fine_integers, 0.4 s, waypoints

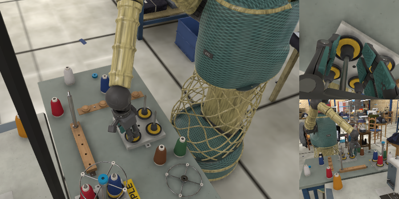R 732 92 75, -21 -1 -98, 2 -100 0, 44. Base. Camera 1147 662 980, -47 -52 -71, -78 62 6
73156,9172,7473,31206,326,-3281,4394,0,0,0

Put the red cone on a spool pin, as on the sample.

74497,6915,19478,31175,331,-3041,4391,0,0,2
